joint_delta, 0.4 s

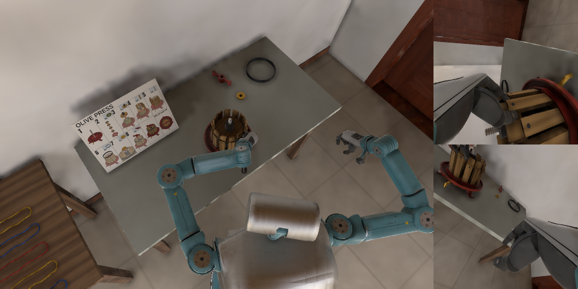R joints 99 99 -63 116 98 -69 4, 461 -440 945, 0 1 -100, 96 27 0, 19, tips 15 23 124, 15 71 126, 6 44 74. L joints 113 18 -89 107 45 -71 18, 601 -20 927, 61 27 -74, -41 91 -1, 14, tips 16 -26 124, 15 -65 125, 7 -45 63. Torso joints 146. Base. Camera 33 221 2107, 42 -10 -90, -20 -98 1

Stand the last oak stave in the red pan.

R500500500500500500500501t500500500i500499500m499500499 L496500497501494501503486t501492498i501507498m500500501 B500500500
